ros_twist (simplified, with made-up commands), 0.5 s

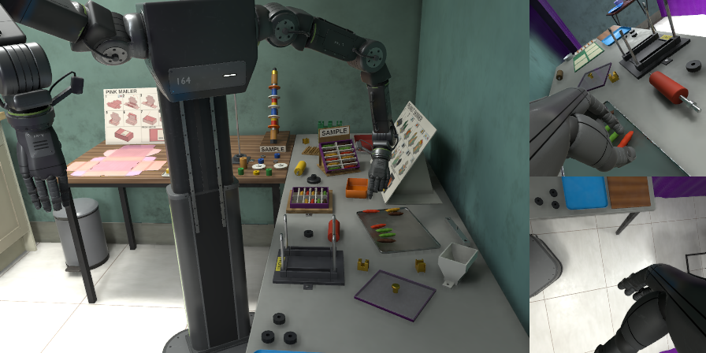R 421 -358 445, -70 -12 -71, 70 12 -71, 81, tips 13 -10 103, 18 89 104, 3 90 105, -11 90 102, -24 88 86. L 93 503 98, -3 -19 -98, -85 52 -8, 10, tips 13 -24 105, 13 -55 106, 5 -37 62, -8 -34 55, -18 -33 50. Base. Camera 1219 -265 716, -87 32 -37, 36 93 -6

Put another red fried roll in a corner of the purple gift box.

right_twist: {linear: {x: 0.000, y: 0.001, z: 0.000}, angular: {x: 0.00, y: 0.00, z: 0.00}}
right_gripper: {position: 0.081}
right_thumb: {thumb_x: 0.000, thumb_y: 0.000, thumb_z: 0.000}
right_index: {index_x: 0.000, index_y: 0.000, index_z: 0.000}
right_middle: {middle_x: 0.000, middle_y: 0.000, middle_z: 0.000}
right_ring: {ring_x: 0.000, ring_y: 0.000, ring_z: 0.000}
right_little: {little_x: 0.000, little_y: 0.000, little_z: 0.000}
left_twist: {linear: {x: 0.104, y: 0.053, z: -0.055}, angular: {x: -0.08, y: 0.16, z: 0.63}}
left_gripper: {position: 0.010}
left_thumb: {thumb_x: 0.000, thumb_y: 0.000, thumb_z: 0.000}
left_index: {index_x: 0.000, index_y: 0.000, index_z: 0.000}
left_middle: {middle_x: 0.000, middle_y: 0.000, middle_z: 0.000}
left_ring: {ring_x: 0.000, ring_y: 0.000, ring_z: 0.000}
left_little: {little_x: 0.000, little_y: 0.000, little_z: 0.000}
cmd_vel: {linear: {x: 0.000, y: 0.000}, angular: {z: 0.000}}
